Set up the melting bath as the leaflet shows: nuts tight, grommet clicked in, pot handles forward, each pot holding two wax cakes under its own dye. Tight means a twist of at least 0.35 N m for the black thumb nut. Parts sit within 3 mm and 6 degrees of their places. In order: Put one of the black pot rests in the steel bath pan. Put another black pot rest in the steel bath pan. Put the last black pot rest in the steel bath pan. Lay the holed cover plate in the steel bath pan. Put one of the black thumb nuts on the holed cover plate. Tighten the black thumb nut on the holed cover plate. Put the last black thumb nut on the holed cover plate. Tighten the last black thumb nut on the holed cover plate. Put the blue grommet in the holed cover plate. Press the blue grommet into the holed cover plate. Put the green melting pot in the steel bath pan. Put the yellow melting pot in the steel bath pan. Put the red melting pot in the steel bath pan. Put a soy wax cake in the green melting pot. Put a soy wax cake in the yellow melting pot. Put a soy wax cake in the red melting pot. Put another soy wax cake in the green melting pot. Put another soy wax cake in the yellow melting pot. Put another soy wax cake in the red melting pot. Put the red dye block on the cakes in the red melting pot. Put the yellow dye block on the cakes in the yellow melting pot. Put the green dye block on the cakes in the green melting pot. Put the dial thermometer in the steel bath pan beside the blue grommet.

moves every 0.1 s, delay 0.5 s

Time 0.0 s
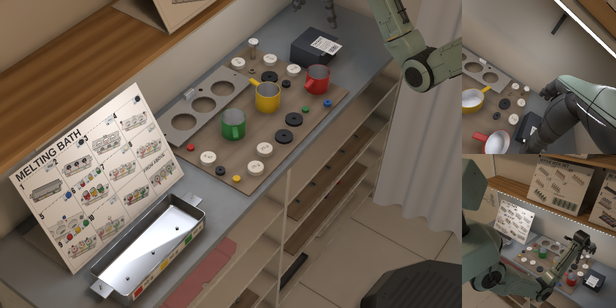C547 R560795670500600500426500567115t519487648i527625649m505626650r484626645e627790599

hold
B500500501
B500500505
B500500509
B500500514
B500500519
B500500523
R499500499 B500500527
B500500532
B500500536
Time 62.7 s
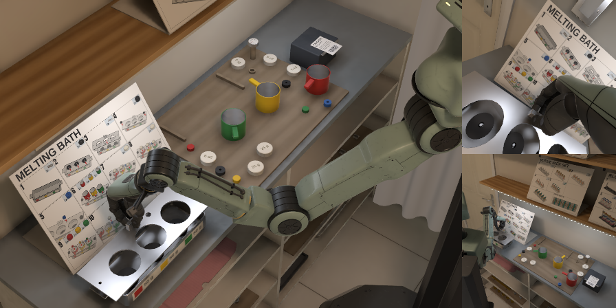C547 R435833509507600495421508560006t520543648i530567649m508568648r486551567e529820505

R500504500
hold
hold
hold
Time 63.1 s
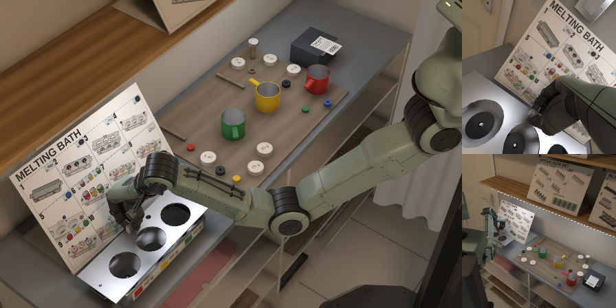C547 R434835509507600495421509560006t520543648i530568649m508568648r486551567e530821505

hold
hold
hold
R501499500500500500500t501519493i499493498m499494498
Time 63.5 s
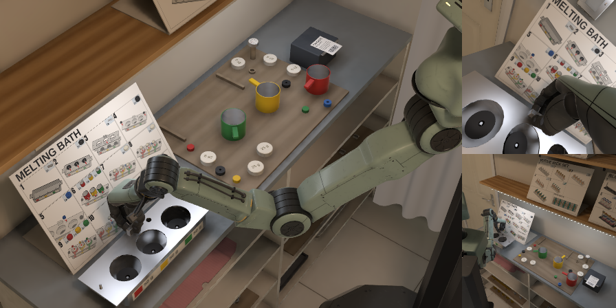C547 R434838509507600495421509560006t520543648i530567649m508568648r486551567e531822505

Rt500499500i500499500m500499500
R500498500i500501500m500501500
R500496500
R500490500t500501499i500501499m500501499
R500484500t500500499i500501500m500501500
R500481500t500496500i500505500m500505500r500500501
R501482500t500492500i500509501m500509501r500498506
R500489500r500499506
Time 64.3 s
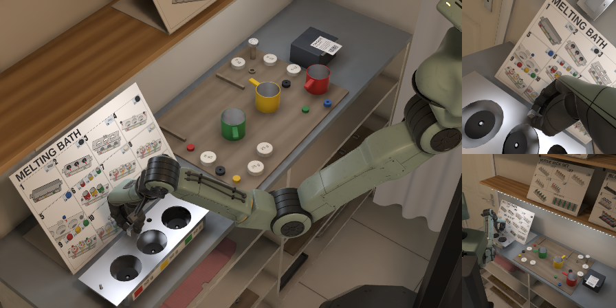C547 R435838509507600495421508560009t519540649i531568649m508569648r486551567e531822505

R500496500m500504502r500499506
Rm500501501r500499506
Rt500500501r500499506
hold
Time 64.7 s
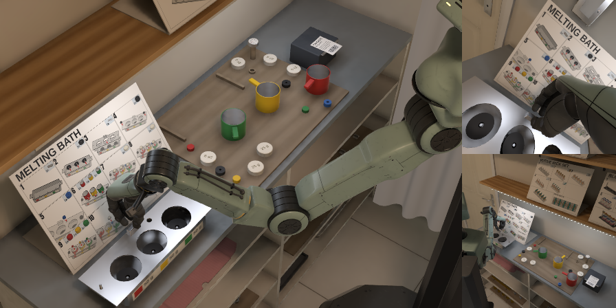C547 R435832509507600495421509560012t519540648i531570649m508571648r486551567e528820505

Rm500501500
hold
hold
hold
